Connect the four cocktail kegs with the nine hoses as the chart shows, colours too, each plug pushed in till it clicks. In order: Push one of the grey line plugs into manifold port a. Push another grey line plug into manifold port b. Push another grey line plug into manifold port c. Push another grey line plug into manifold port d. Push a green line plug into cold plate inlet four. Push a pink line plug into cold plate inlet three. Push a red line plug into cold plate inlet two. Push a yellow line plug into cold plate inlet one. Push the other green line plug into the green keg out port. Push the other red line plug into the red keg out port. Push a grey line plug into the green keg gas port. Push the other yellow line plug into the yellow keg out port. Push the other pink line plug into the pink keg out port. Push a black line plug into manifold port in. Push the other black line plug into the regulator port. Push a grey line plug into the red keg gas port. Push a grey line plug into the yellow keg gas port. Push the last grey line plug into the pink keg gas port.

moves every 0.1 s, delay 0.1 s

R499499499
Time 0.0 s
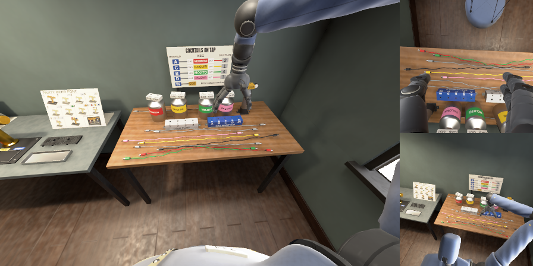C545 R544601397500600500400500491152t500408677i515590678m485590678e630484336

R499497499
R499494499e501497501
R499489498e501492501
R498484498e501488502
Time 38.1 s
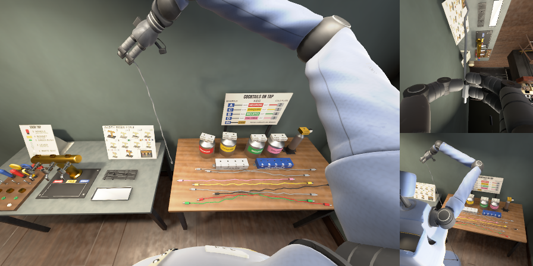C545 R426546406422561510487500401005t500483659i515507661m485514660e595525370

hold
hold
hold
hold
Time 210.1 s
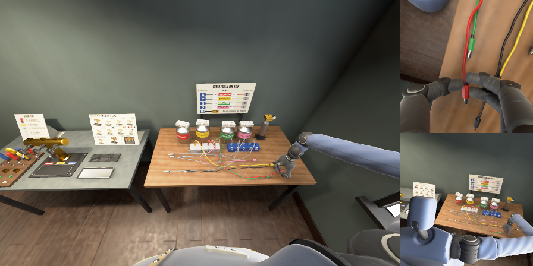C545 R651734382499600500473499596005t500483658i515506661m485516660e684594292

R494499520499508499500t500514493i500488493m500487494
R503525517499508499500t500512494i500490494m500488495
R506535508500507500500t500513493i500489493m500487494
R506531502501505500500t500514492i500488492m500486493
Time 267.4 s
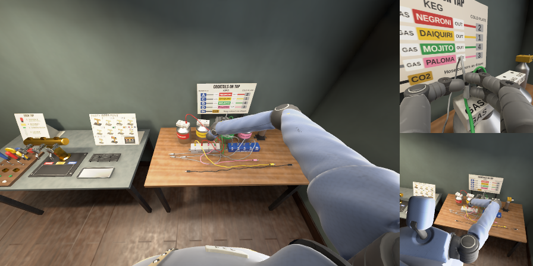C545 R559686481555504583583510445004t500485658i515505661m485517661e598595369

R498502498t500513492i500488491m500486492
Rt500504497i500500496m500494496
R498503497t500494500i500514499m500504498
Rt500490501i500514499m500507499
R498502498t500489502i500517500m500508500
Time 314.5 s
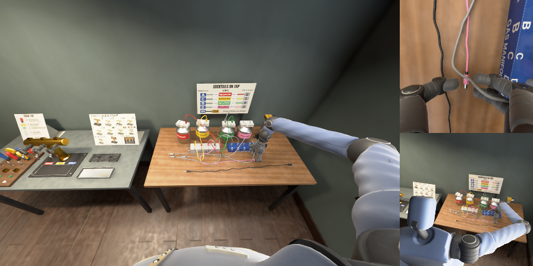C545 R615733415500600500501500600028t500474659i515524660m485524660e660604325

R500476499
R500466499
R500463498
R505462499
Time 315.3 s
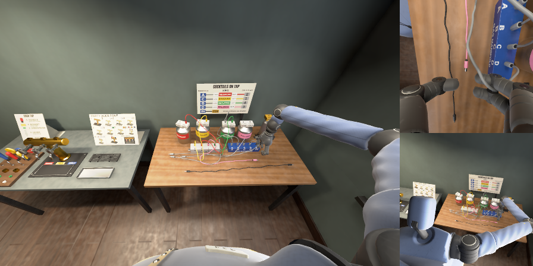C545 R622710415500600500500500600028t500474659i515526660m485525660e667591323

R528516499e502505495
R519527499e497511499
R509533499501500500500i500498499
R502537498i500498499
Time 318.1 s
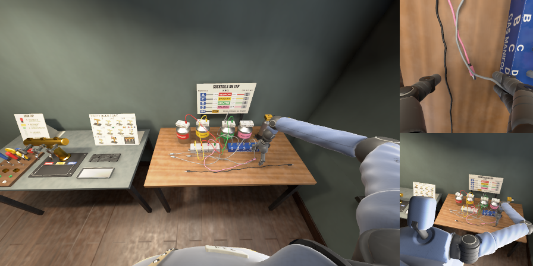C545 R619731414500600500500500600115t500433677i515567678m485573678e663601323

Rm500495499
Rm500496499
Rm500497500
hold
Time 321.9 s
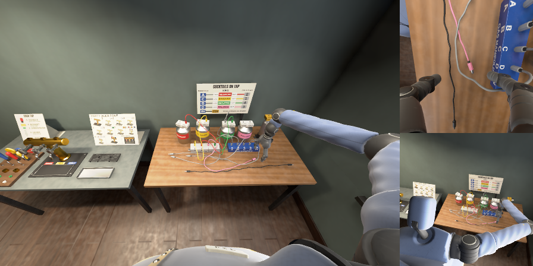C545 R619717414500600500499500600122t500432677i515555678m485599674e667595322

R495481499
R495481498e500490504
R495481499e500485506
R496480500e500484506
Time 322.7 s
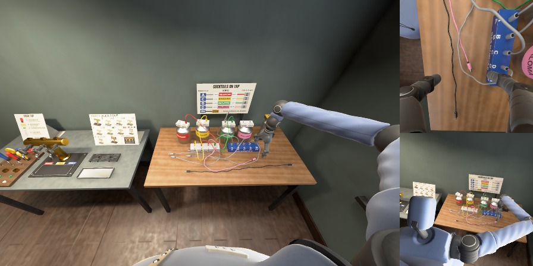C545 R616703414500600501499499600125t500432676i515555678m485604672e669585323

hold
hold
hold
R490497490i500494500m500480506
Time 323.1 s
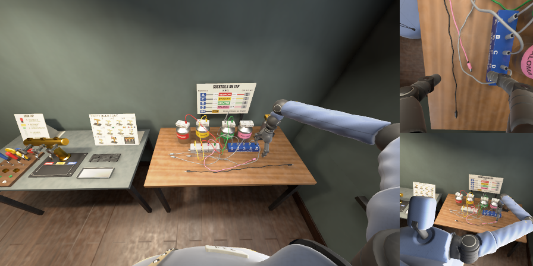C545 R616702414500600500499500600125t500432676i515555678m485604672e668584324

R479496481500499499500t500505500i500489495m500475506
R470495474500498499500i500489494e501496500
R464495471500498499500t500505500i500488487m500487500e500491503
R457495472500498500500i500487485m500489499e495490509
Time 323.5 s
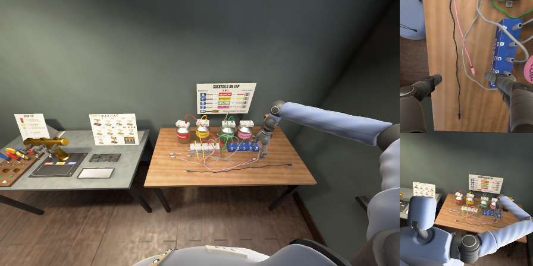C545 R610701408501600500498500600109t500434676i515547676m485584678e669583323

R452497475500497500500t500503500i500488488m500489500e490491515
R450498480500497499500t500506500i500489494m500488500e484494521
R449499484499497499500t500509500i500491498m500487500e479494526
R447499487499497500500t500510500i500495500m500488500e475497528
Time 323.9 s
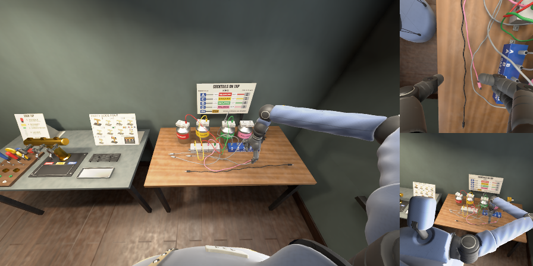C545 R592700397502600502495499600090t500438677i515532661m485570678e665579329

R446499490500497500500t500510500i500496500m500488500e473500528
R446500491500496499500t500512493m500487500e468494532
R447499493500496499500t500512488m500488498e464494533
R447500495500497499500t500512484m500488492e464500530
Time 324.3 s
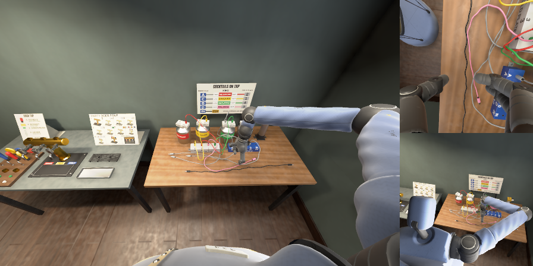C545 R569700392503600502490499600068t500450676i515525660m485555678e653577342

R446501495500497500500t500511488m500488487e462505528
R446502496500496500500t500508493m500488485e456495531
R446501497500496499500t500506497m500489489e453493531
R446500498500497499500m500490494e453500527
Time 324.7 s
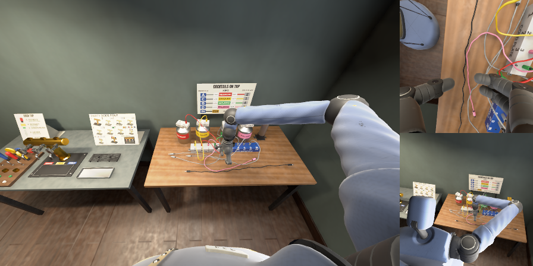C545 R544702389504600502484499599041t500467659i515524660m485537666e635576356

R446502498500497499500t500503500m500491498e454506523
R447503499500496499500t500503500m500494499e452508521
R447504500500496499500t500504500m500496500e449499521
R446504502501497499500t500499500i500499500m500497500e444491521
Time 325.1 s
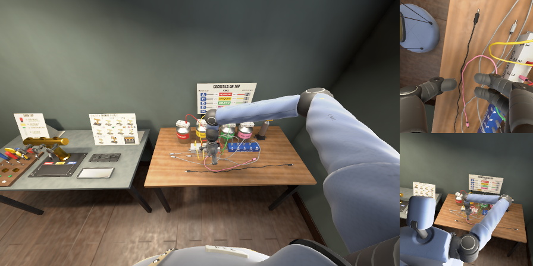C545 R521703389506600502479499598032t500471658i515524660m485526660e613576367

R446504505501497499500t500501499i500497499m500495499e446496517
R447506507501496500500t500501500i500499500m500499500e449507512
R449509509500496500500t500505499i500497499m500497499e450510509
R452511515500497499500t500502501i500502501m500502501e448511507
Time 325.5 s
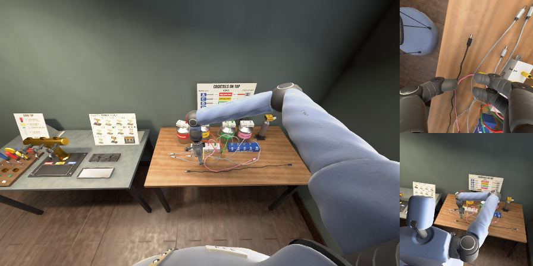C545 R501705391507600502475499597028t500472658i515523660m485522660e589575375

R454514520501497499500e450514504
R458518525501497500500e451514502
R464520530501497500500i500501500m500501500
R476522536501497500500
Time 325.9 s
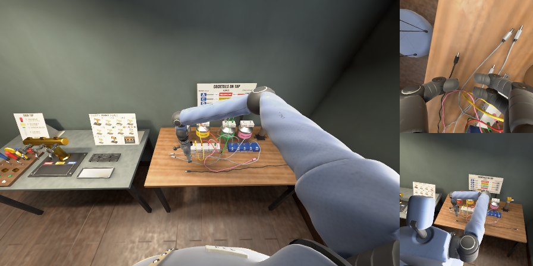C545 R481712398509600502470501595026t500474658i515523660m485523660e566580377

R488525539502497499500
R499528537502497499500
R506528532
R510525522502499500500
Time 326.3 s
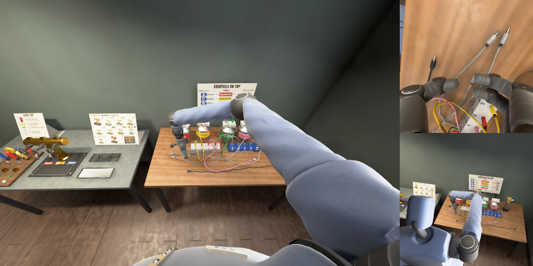C545 R472724416510599502465501594027t500474659i515524660m485524660e551587375

R510521513502498500500
R507512505
hold
hold
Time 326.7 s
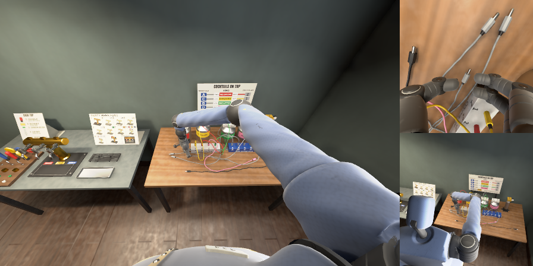C545 R475733423510599503463501593027t500474659i515524660m485524660e549593373

hold
R500499500500500500500
hold
R499498499
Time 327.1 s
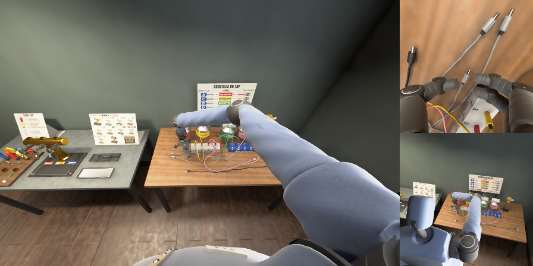C545 R475733423510599504463500593027t500474659i515524660m485524660e549593373

hold
R499500499500501500500
R500509499500502500500
R500518500500504500500
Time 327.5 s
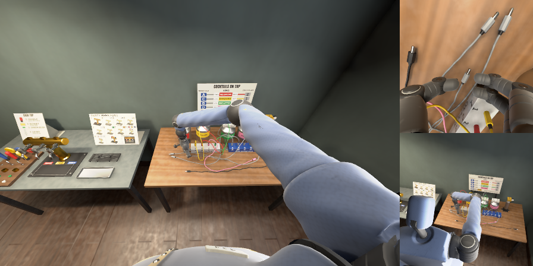C545 R475734423510599504464500593027t500474659i515524660m485524660e549593373

R500523501500506500500
R500523500501506500500
R500519499501505500500
R500513498
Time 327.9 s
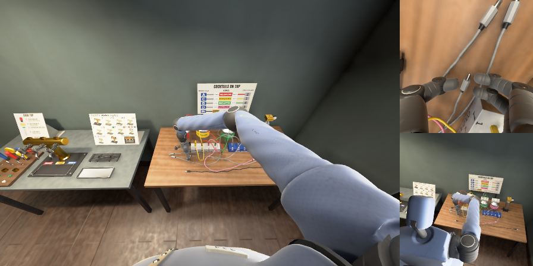C545 R475742424510599502470501595027t500474659i515524660m485524660e546601371

R499505499501501500500
hold
Ri500501501
hold
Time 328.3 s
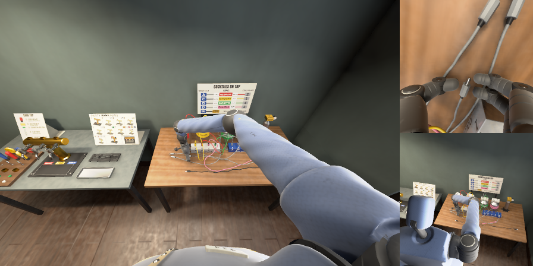C545 R475746424510599503473500596027t500474659i515523659m485524660e545604370

Ri500502502
hold
Rt500505500i500498502m500496500
Ri500496501m500495500
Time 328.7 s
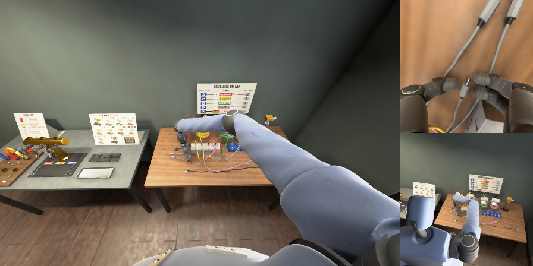C545 R475746424510599503473499596027t500474659i515523659m485524660e545604370

R500501498t500505500
R500501498t500504500i500496501m500495500
Ri500496501m500495500
Rt500503500i500496501m500495500
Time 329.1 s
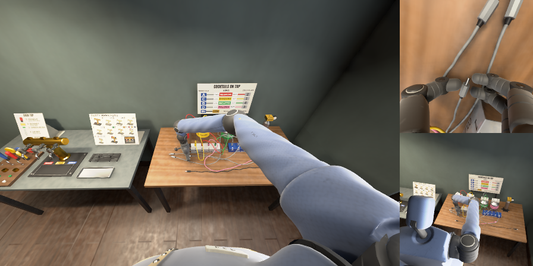C545 R475746424510599503473499596016t500480659i515519659m485518660e545604370

Rt500503500i500496501m500495500
Rt500504500i500496501m500495500
Rt500499500i500496501m500499500
Rt500502498i500498499m500497498
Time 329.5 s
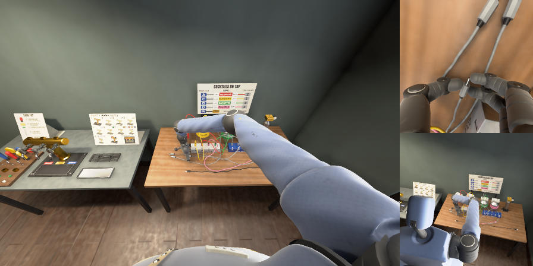C545 R475746424510599503473499596010t500483659i515516660m485514661e545604370

Rt500509495i500493497m500492496
Rt500516491i500489494m500487493
Rt500516490i500488494m500486493
R500495498t500515491
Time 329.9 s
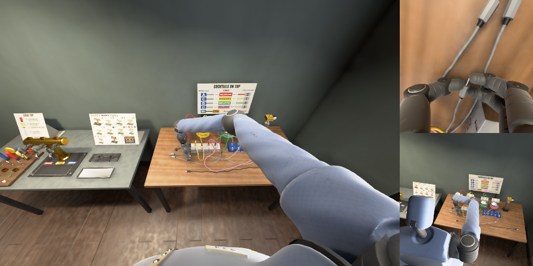C545 R475747424510599503473499596007t500484658i515514659m485512660e545604370

R500491498t500515491
R500492498t500514491i500489495
Rt500511494i500492497m500490495
hold
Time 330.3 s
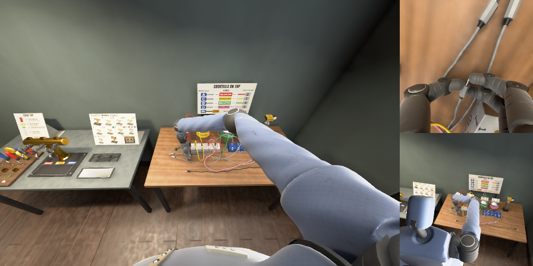C545 R475744423510599503473500596006t500484658i515514659m485512660e546602370

hold
R493498499500502500500
R487497499500504501500
R483496499500505501500
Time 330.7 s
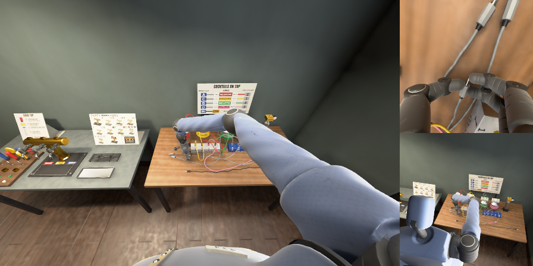C545 R473744424510600503475500597006t500484658i515514659m485512660e545603370

R482497499500505501500
R481498499500506501500e478504495
R482498499500506501500
R483498501500506501500
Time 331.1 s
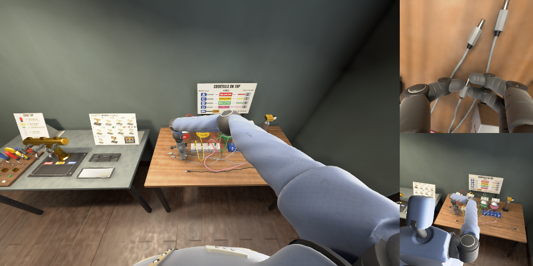C545 R466744424508600502484500599006t500484658i515514659m485512660e539604369

R482499500500506502500
R482499500500506502500
R483500500500506501500
R487504500500505501500
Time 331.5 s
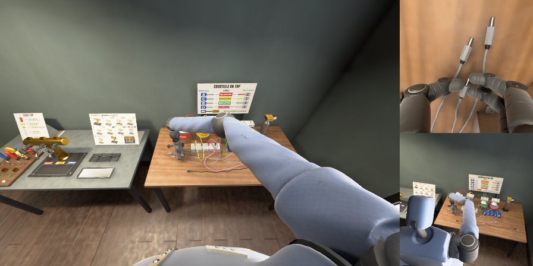C545 R459744424506600500492500600006t500484658i515514659m485512660e532606367

R492507500500504501500
R496505499
hold
Rt500512493i500490496m500489495
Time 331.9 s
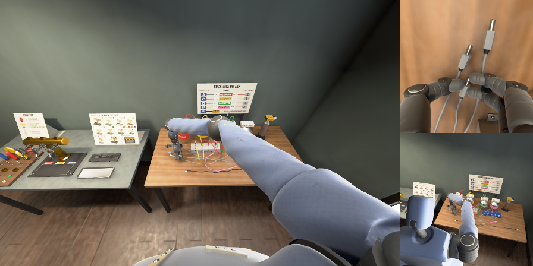C545 R456746425505600499498501600006t500484658i515514659m485512660e527609364

Rt500514492i500489495m500487494
Rm500487493
Rt500509494i500494496m500493495
Rt500498498i500503499m500504498
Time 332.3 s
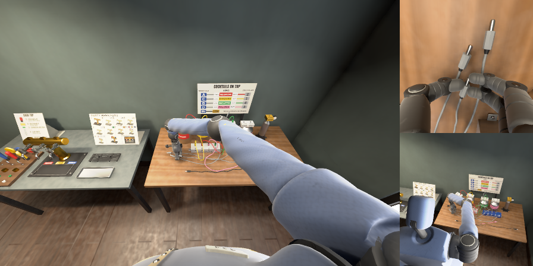C545 R455746425505600499497501600006t500484658i515514659m485512660e527608364

Rt500491501i500510501m500511500
Rt500489501i500511501m500512500
Rt500489502m500510501
Rt500491502m500504501
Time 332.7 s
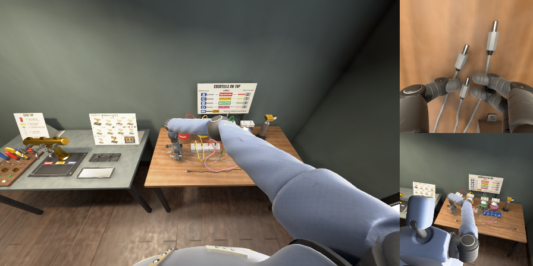C545 R455746425505600500497501600022t500477658i515522660m485522660e527609364

Ri500501500
hold
Ri500499500
R500498498
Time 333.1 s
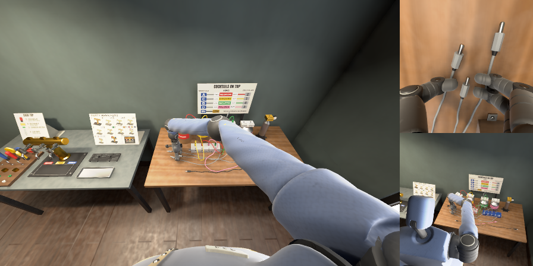C545 R455746425505600499498501600030t500472658i515525660m485524660e527608364

R500490498t500499502
R500480499t500500501
R499471499t500502500e504483508
R499467498t500503499
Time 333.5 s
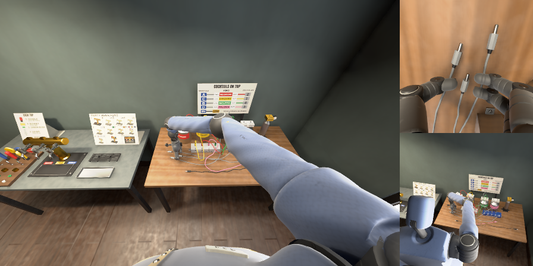C545 R456740425505600500498500600031t500471660i515524660m485524660e530606366

R500469499t500503499
R500476499
R499486498
hold
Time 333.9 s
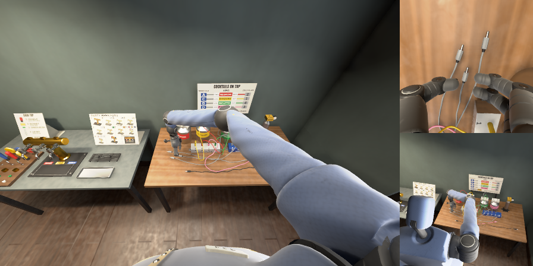C545 R455729425505600500497500600028t500474659i515524660m485524660e534598370

R499499499
hold
hold
hold
R503492487
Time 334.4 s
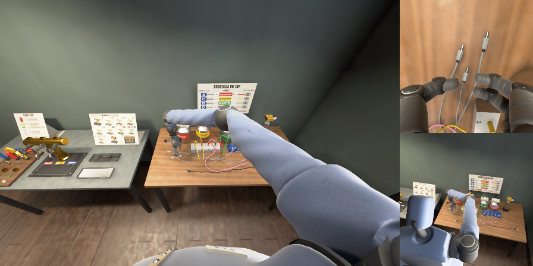C545 R455729424505600500497500600028t500474659i515524660m485524660e535598370

R506486474500499500500
R510481464e529491508
R511478458500499500500
R514476455499498500500
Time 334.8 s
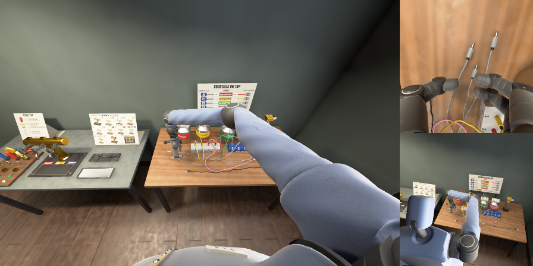C545 R458724415505600500497500600028t500474659i515524660m485524660e545595372

R517477454
R522478455499498500500e535492503
R526480457499498500500e536491502
R532482461499498500500e536481503
